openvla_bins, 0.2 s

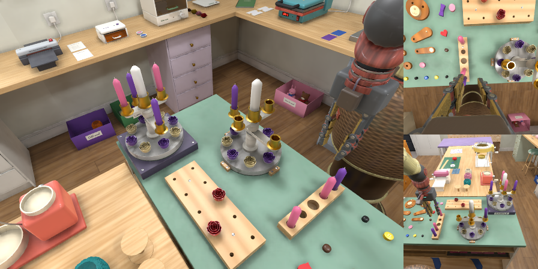R 312 21 547, 6 71 70, -57 -55 61, 37. Camera 639, -7 -71 -70

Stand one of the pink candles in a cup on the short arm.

141 160 142 128 128 128 72
